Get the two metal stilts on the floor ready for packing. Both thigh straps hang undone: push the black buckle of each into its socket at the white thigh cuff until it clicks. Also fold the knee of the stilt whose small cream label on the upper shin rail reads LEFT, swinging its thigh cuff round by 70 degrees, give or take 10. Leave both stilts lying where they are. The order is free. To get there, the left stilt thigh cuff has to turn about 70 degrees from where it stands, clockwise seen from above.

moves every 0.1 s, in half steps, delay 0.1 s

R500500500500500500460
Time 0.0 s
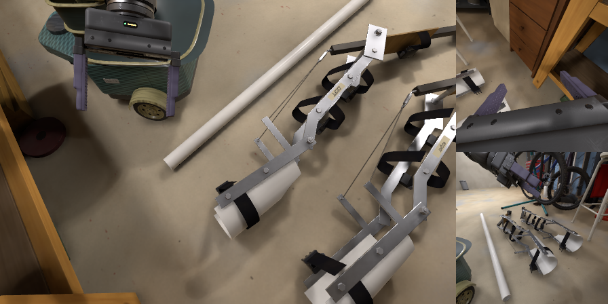C564 R453583305489550414409460488110e445486391

R507528508506496498460
R518570521514488495460
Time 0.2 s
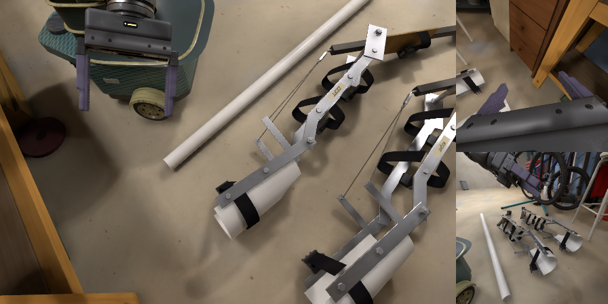C564 R453584305489550414409460488093e445486391

R524598528520484493500
R524604532521484490500
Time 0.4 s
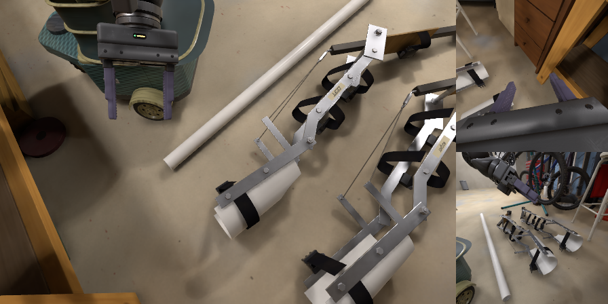C564 R455593308495556417409463480064e445488387

R526604532521482490500
R526602532521482490500
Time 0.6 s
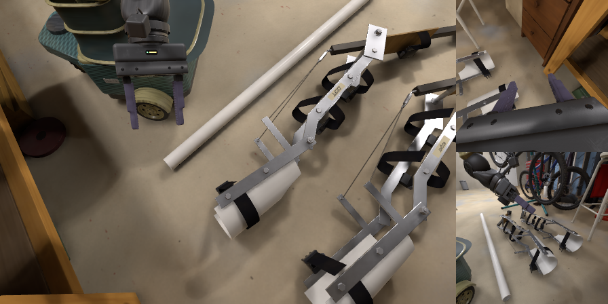C564 R458605311502563422410468472064e444493380

R524602532521482490500
R524602532521482490500
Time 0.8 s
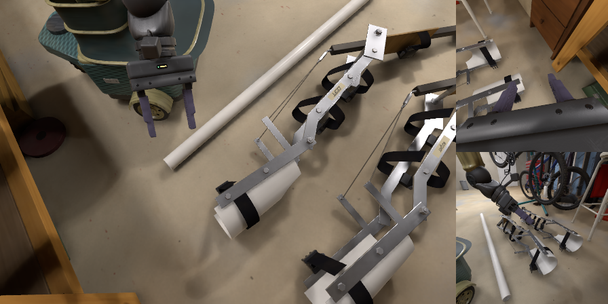C564 R461616315509568428411474464064e442499373

R524602532521484490500
R524600532519484491500
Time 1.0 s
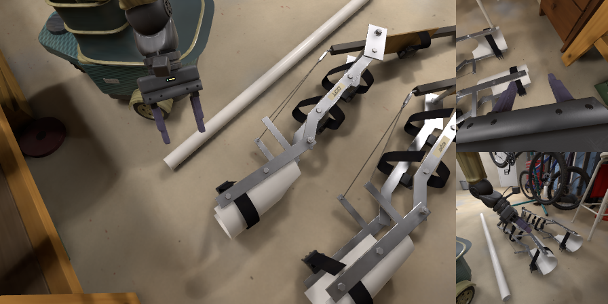C564 R464628318516573434413480456064e439507366

R524596532519482491500
R524590530519484491500
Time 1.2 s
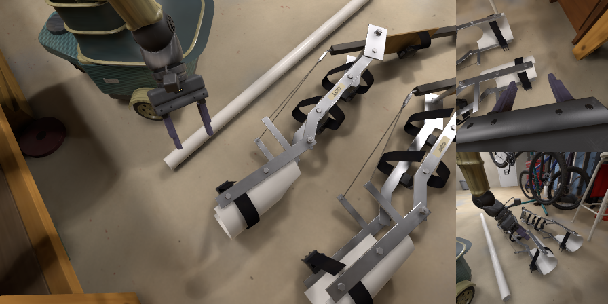C564 R466639322523577441415486449064e437515359

R516564521514488495500e486554471
R507528512506494498500e497524488
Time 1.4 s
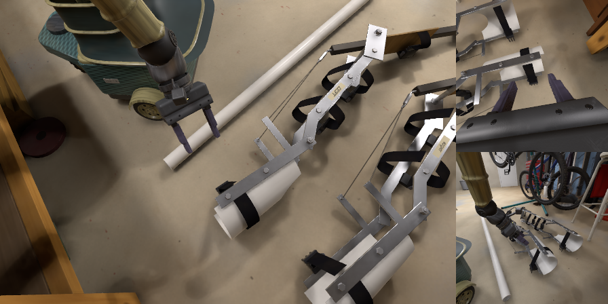C564 R469648325528580448418493444064e433524354

hold
hold
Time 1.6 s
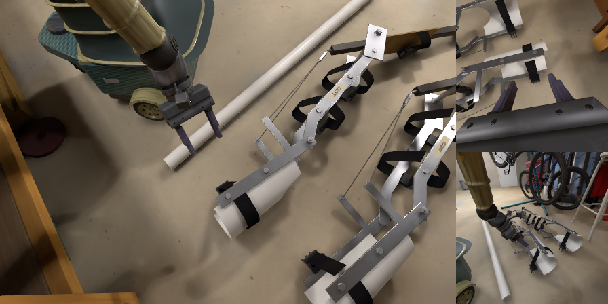C564 R469650325530581449418494442064e433527353

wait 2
R500500500
R500506500e500506500
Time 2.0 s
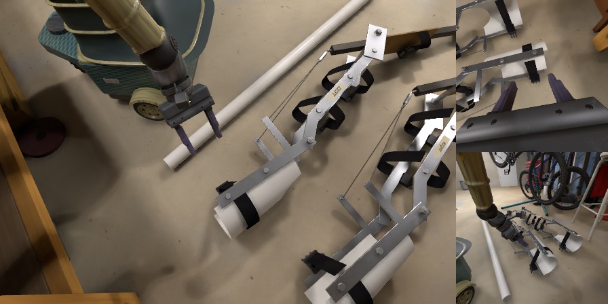C564 R469650325530581449418494443064e433527353

R500516500e500516500
R500528500e500528500
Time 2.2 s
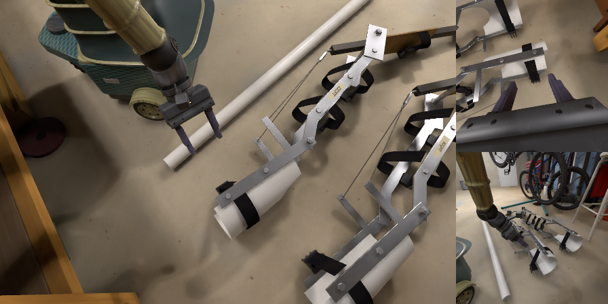C564 R469651325530581449418494443064e433527353

R500538500e500538500
R500548500e500548498
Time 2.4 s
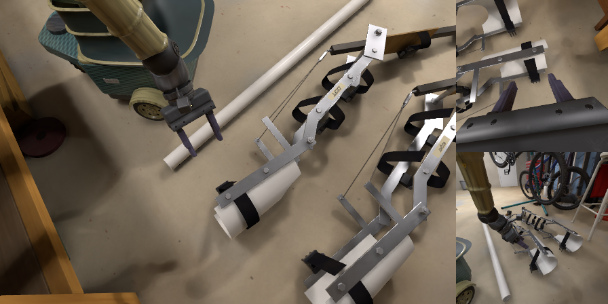C564 R469655325530581449418494443064e433530353

R500552500e500552496
R500546500e500546498
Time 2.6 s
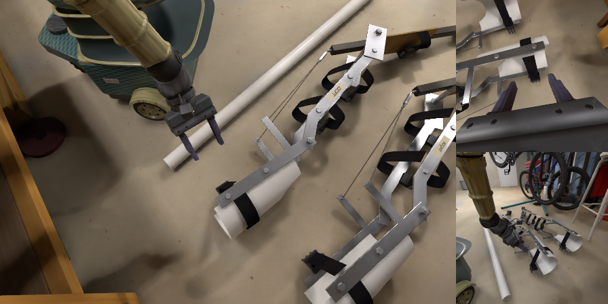C564 R469662325530581449418494443064e433539352

R500544500e500544500
R500542498e500542500
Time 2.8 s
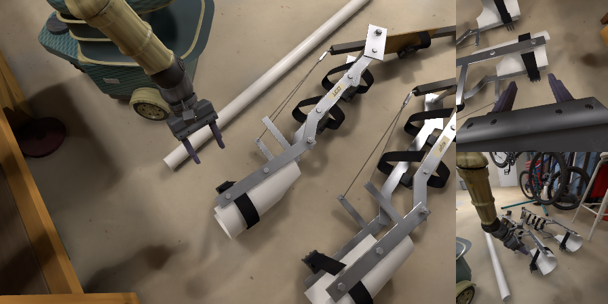C564 R469665325530581449418494443064e433541352

R500542500e500542500
R500540500e500540500
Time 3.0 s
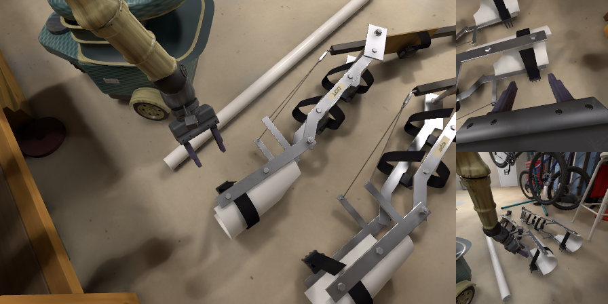C564 R469670325530581449418494443064e433546352

R500538500e500538502
R500542500e500542500
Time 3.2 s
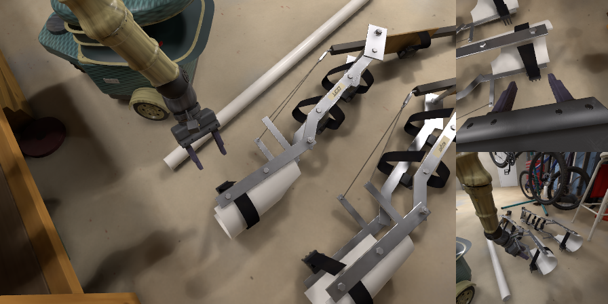C564 R469675325530581449418494443064e433551352

R500542500e500542500
R500540500e500540500
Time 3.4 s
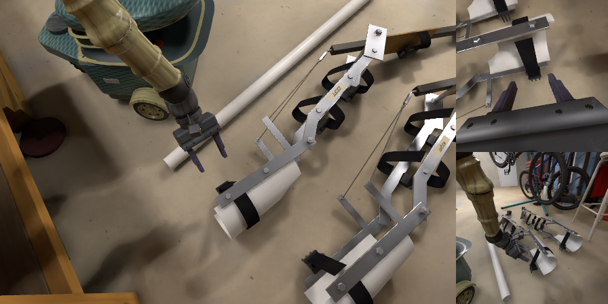C564 R469680325530581449418494443064e433555352

R500538500e500538502
R500542500e500542500
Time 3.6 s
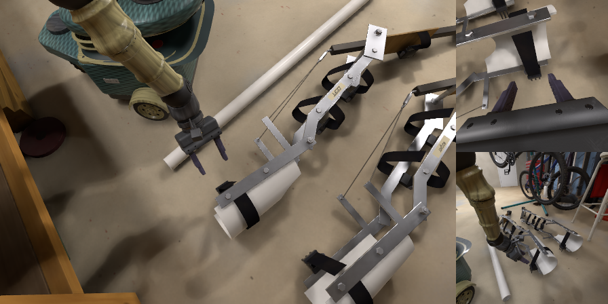C564 R469684325530581449418494443064e433560352

R500542500e500542500
R500540500e500540500
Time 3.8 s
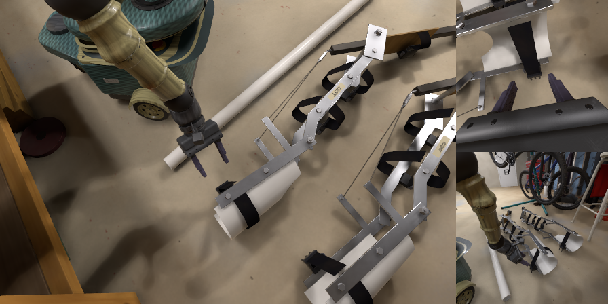C564 R469689325530581449418494443064e433564352

R500536500e500536502
R500530500e500530506
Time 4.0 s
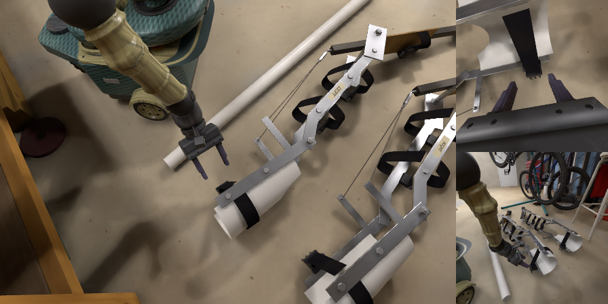C564 R469693325530581449418494443064e433569352

R500520500e496520504
Re500508502
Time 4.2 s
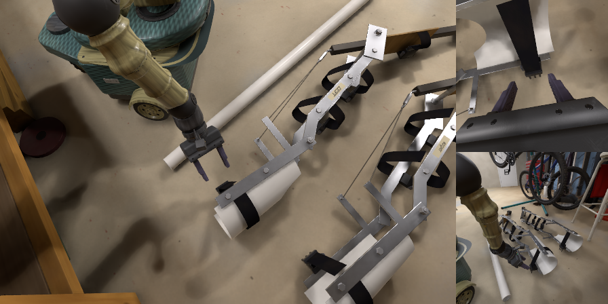C564 R469696325530581449418494443064e433573352

hold
hold
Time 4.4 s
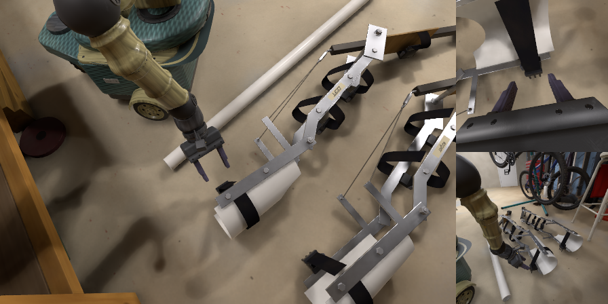C564 R469696325530581449418494443064e433573353

hold
hold
R501526486500500500497
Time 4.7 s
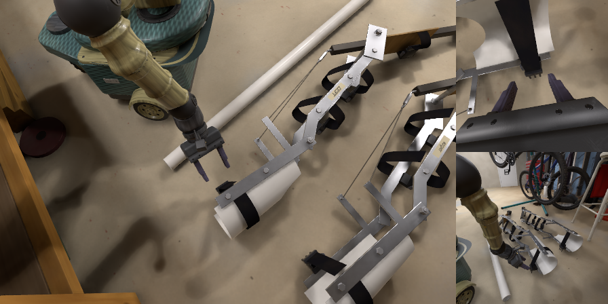C564 R469696325530581449418494443064e433573353

R504550474500498500497
R506552475
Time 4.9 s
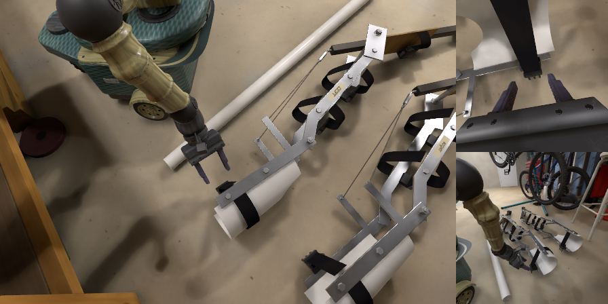C564 R470700323530581449418494442061e433575352

R509536481
R507522487
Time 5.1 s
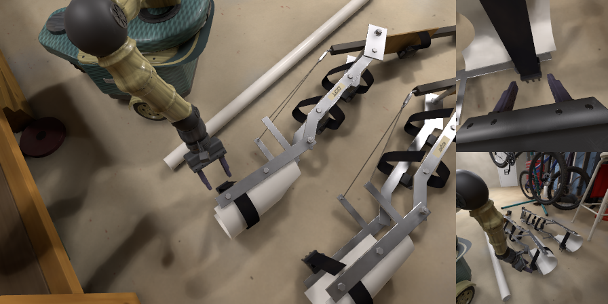C564 R470705321530581450419494442061e433581349

R504510494
R502504498
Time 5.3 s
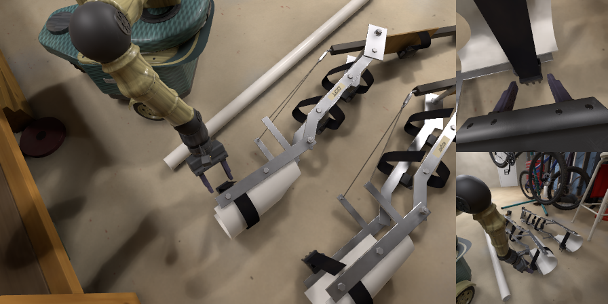C564 R471707320530581449419494442061e434584348

hold
hold
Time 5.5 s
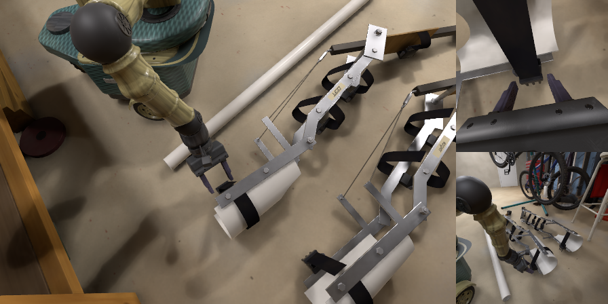C564 R471708319530581449419494442061e434585348

R500500500500500500469
hold
hold
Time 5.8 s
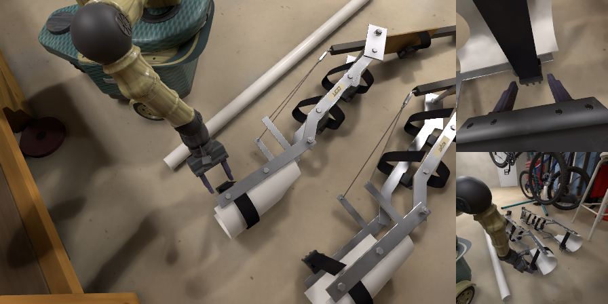C564 R471708319530581449419494442061e434585348

hold
hold
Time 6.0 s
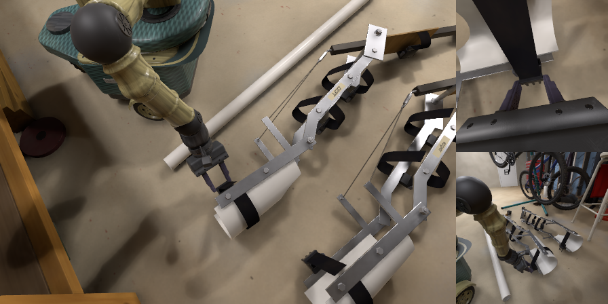C564 R471708319530581449419494442045e434585348

hold
R495494508
R489484515
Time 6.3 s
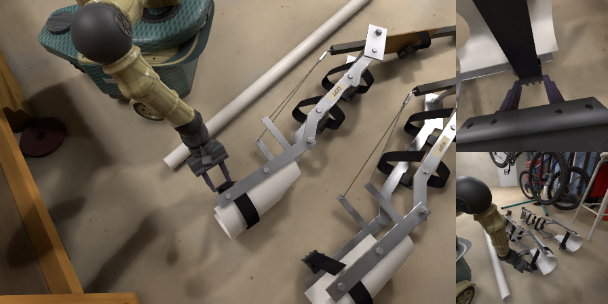C564 R471708320530581449419494442045e434585348

R493458513
R502432504
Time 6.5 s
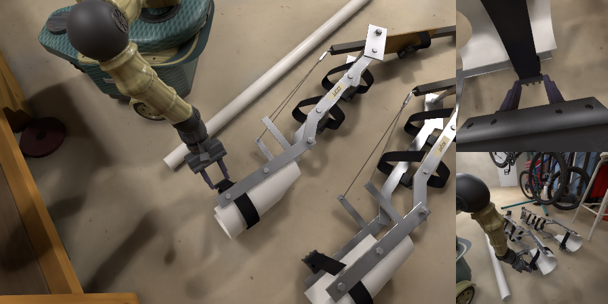C564 R470705321530581449419494442045e433583349

R515420487
R526428472e520432535
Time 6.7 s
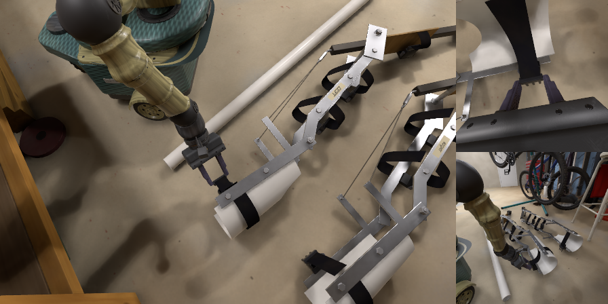C564 R471697321530581449419494442045e432576351

R528454468e524460522
R522480472e517486509
